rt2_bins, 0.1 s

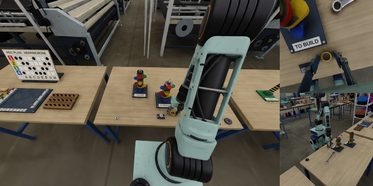R 347 -101 871, 0 1 -100, 1 -100 -1, 58. Base. Camera -4 139 1542, 62 3 -78, 5 -100 0

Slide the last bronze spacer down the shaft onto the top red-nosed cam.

0 128 128 128 128 128 128 186 128 128 128
